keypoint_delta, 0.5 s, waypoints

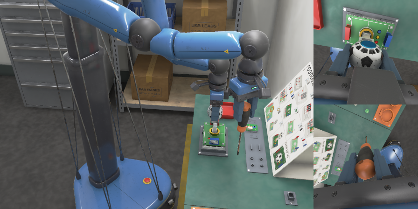R 235 660 826, 0 100 -1, -91 0 -41, 33. L 207 896 1137, 0 100 0, -14 1 -99, 60. Base. Camera 1045, -2 60 80, 100 3 0

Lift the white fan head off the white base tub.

R500500500469499486530499514 L499482500501499504500499495 B500500500
